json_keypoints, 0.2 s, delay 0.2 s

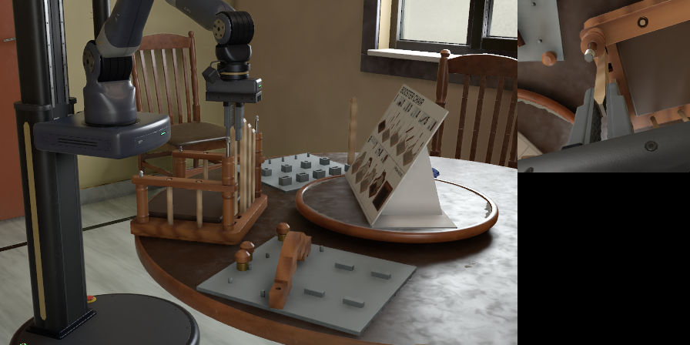R 560 -264 232, 0 0 -100, -99 -13 0, 9. Base. Camera 1131 -1525 535, -36 89 -27, 93 38 1
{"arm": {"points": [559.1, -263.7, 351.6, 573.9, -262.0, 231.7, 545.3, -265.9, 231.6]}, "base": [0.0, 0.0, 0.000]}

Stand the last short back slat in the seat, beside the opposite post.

{"arm": {"points": [557.6, -262.8, 332.5, 568.0, -261.7, 212.5, 548.2, -264.4, 212.4]}, "base": [0.1, 0.2, 0.000]}
